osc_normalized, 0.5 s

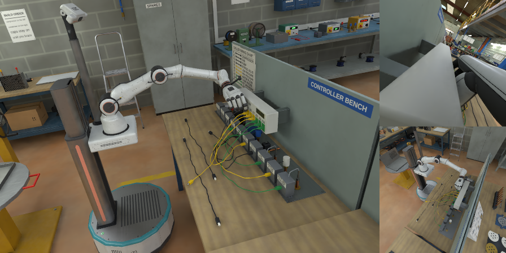R 862 -193 189, 21 -37 -91, -7 -93 36, 1, tips 22 52 154, 28 84 157, 9 64 89, -14 62 79, -31 60 72. Base. Camera 284 -1569 912, 14 87 -47, 97 -22 -11

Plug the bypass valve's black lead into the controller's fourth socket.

[-0.037, 0.019, 0.052, 0.000, 0.000, 0.000, 0.96, -0.005, -0.038, 0.012, 0.000, 0.037, 0.012, 0.000, 0.000, 0.000, 0.000, 0.000, 0.000, 0.000, 0.000, 0.000, 0.002, 0.001, 0.001]
